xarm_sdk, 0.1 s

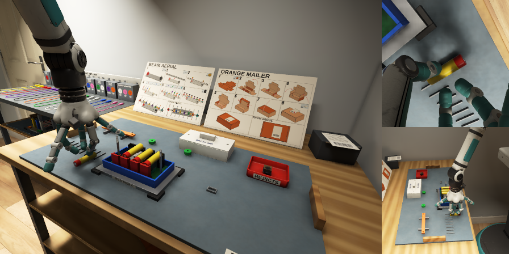R 554 155 54, 0 -1 -100, 21 98 -1, 27, tips 0 -22 147, 112 -37 129, 12 17 147, -13 18 147, -113 -36 129. Base. Camera 166 -254 338, 90 21 -38, 25 -97 5
arm.set_servo_cartesian([553.5, 155.4, 53.5, -179.7, 0.1, 168.1])
arm.set_gripper_position(146)
arm.move_thumb(0.0, -21.7, 146.8)
arm.move_index(112.5, -36.7, 129.2)
arm.move_middle(12.4, 17.1, 146.7)
arm.move_ring(-12.7, 17.9, 146.8)
arm.move_little(-112.9, -36.4, 129.3)
base.move(0.0, 0.0, 0.0)

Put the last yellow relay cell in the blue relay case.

arm.set_servo_cartesian([553.6, 154.8, 51.2, -179.7, 0.1, 168.1])
arm.set_gripper_position(147)
arm.move_index(112.1, -36.3, 129.0)
arm.move_middle(12.4, 17.2, 146.8)
arm.move_ring(-13.0, 17.3, 147.0)
arm.move_little(-112.8, -36.3, 129.4)
